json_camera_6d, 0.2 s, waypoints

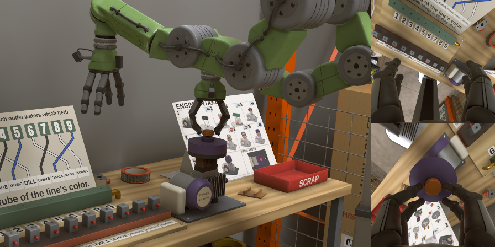R 67 17 1850, -5 98 21, -100 -4 -4, 38, tips 19 -27 146, 18 27 146, -18 26 146, -18 -27 147. L -217 -49 1639, -5 98 21, 31 -18 93, 126, tips 18 74 147, 18 -74 147, -18 -74 147, -18 74 147. Base. Camera 635, 5 -98 -21
{"right": {"position": [0.067, 0.017, 1.850], "rotation": [0.031, 0.210, -0.977, -0.998, -0.039, -0.040], "gripper": 0.038, "thumb": [0.019, -0.027, 0.146], "index": [0.018, 0.027, 0.146], "middle": [-0.018, 0.026, 0.146], "ring": [-0.018, -0.027, 0.147]}, "left": {"position": [-0.217, -0.049, 1.639], "rotation": [-0.950, -0.115, 0.292, 0.309, -0.182, 0.933], "gripper": 0.126, "thumb": [0.018, 0.074, 0.147], "index": [0.018, -0.074, 0.147], "middle": [-0.018, -0.074, 0.147], "ring": [-0.018, 0.074, 0.147]}, "base": [0.000, 0.000, 0.000]}

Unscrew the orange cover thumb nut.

{"right": {"position": [0.076, 0.018, 1.848], "rotation": [-0.491, 0.156, -0.857, -0.870, -0.142, 0.472], "gripper": 0.039, "thumb": [0.019, -0.027, 0.146], "index": [0.018, 0.027, 0.146], "middle": [-0.018, 0.026, 0.146], "ring": [-0.018, -0.027, 0.147]}, "left": {"position": [-0.218, -0.049, 1.639], "rotation": [-0.950, -0.115, 0.291, 0.309, -0.182, 0.934], "gripper": 0.126, "thumb": [0.018, 0.074, 0.147], "index": [0.018, -0.074, 0.147], "middle": [-0.018, -0.074, 0.147], "ring": [-0.018, 0.074, 0.147]}, "base": [0.000, 0.000, 0.000]}
